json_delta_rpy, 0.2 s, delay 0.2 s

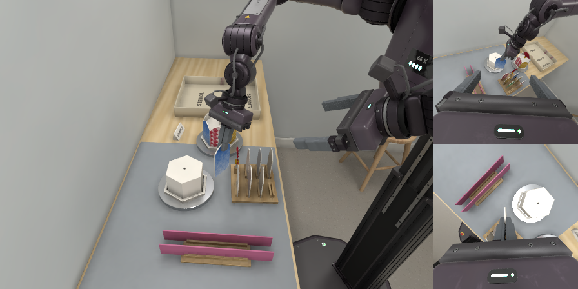R 470 -237 255, 26 14 -96, 48 -88 0, 2. L 363 -26 452, 35 -77 -54, -84 -51 19, 110. Base. Camera 686 308 757, -26 -72 -65, -94 33 1

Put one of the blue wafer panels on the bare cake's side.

{"right": {"position": {"x": 26.4, "y": -7.6, "z": -33.4}, "rotation": {"roll": -0.3, "pitch": 0.0, "yaw": -7.0}, "grip": 0.00}, "left": {"position": {"x": 0.5, "y": 0.1, "z": -0.2}}}
